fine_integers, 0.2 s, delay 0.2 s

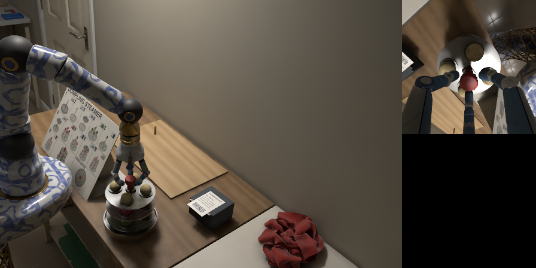R 318 -262 1054, 0 0 -100, -48 88 0, 43, tips 0 -30 146, 25 15 147, -25 15 147. Base. Camera -189 -1107 1861, 58 62 -53, 76 -64 9
31757,-26154,105426,7699,-30449,-10,4274,0,-2966,14643,2524,1476,14675,-2525,1471,14679,0,0,0

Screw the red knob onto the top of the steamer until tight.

31775,-26113,105416,7658,-30461,-6,3225,0,-2466,14643,2024,1176,14675,-2025,1171,14679,4,-18,0
